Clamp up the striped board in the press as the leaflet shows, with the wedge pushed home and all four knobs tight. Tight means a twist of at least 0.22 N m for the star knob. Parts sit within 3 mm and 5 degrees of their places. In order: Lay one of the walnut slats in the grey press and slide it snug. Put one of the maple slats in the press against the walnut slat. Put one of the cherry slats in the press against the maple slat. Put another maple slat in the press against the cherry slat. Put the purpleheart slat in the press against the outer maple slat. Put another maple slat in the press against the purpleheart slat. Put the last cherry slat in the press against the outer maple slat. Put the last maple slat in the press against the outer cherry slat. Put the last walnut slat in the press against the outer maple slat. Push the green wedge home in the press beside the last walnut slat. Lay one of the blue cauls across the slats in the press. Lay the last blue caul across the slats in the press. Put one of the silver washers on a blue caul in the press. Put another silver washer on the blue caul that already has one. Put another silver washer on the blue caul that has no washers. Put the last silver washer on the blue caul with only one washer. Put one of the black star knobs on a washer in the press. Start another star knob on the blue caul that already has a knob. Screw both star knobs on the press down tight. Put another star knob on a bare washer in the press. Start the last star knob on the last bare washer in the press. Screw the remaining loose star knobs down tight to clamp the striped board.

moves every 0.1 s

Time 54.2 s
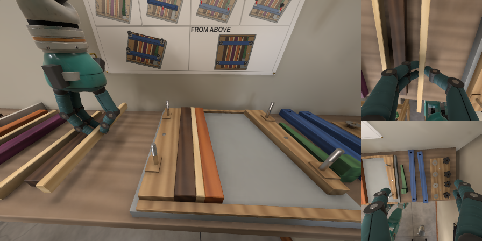C533 R601490298501597525600500496126t500425646i512574647m488574647e635450219 L456538305495600500600505496006t500511644i512489646m488489646e392452283 E509533

L538466498498501500500
L546472498498500500500
L549475498498500500500
L550476498498500500500
L551482497e546492516
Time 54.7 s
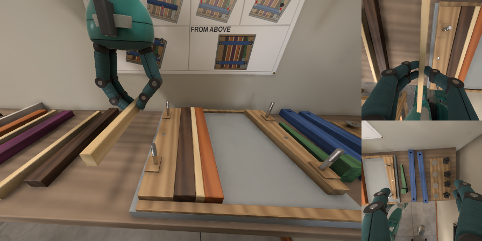C533 R601490298501597525600500495126t500425646i512574647m488574647e635450219 L481524304495600497600505496006t500511644i512489646m488489646e410446292 E509533

L554490497499500500500e549495514
L554500497
L553508498
L551517497
L549521497
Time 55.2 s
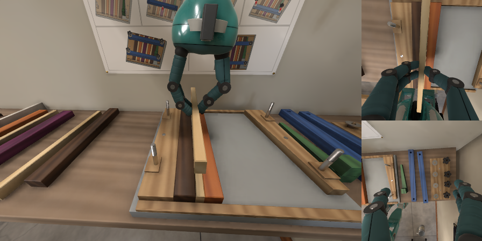C533 R601491298501597525600500496126t500425646i512574647m488574647e635450219 L507526303494600496600505495006t500511644i512489646m488489646e438449299 E509533

L547524498
L542525498
L528524498
L513521500
L503512501
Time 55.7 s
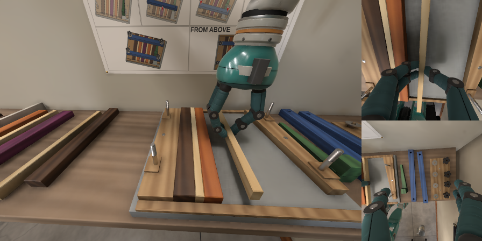C533 R601491298501597525600500496126t500425646i512574647m488574647e635450219 L525540302494600496600505495006t500511644i512489646m488489646e457459298 E509533

hold
hold
hold
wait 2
L499502500500499500500
L499505500499498500500
